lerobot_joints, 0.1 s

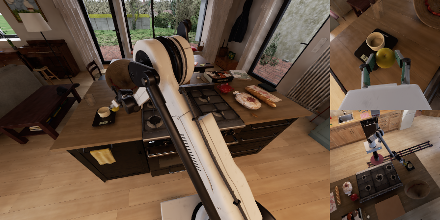R joints -27 46 136 20 45 152, 788 461 139, 52 54 -66, 73 -69 0, 59. Torso joints 411. Base. Head -10 42. Camera 62 186 694, 73 -13 -67, -17 -99 0
{"j1.pos": -27.4, "j2.pos": 45.6, "j3.pos": 135.5, "j4.pos": 20.2, "j5.pos": 44.9, "j6.pos": 152.2, "grip.pos": 46, "t1.pos": 410.7, "forward.pos": 0.0, "left.pos": 0.0, "turn_left.pos": 0.0, "pan.pos": -9.9, "tilt.pos": 42.0}

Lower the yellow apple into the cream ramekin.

{"j1.pos": -30.3, "j2.pos": 49.5, "j3.pos": 131.5, "j4.pos": 21.2, "j5.pos": 44.8, "j6.pos": 151.4, "grip.pos": 38, "t1.pos": 410.7, "forward.pos": 0.0, "left.pos": 0.1, "turn_left.pos": 0.0, "pan.pos": -10.0, "tilt.pos": 42.0}
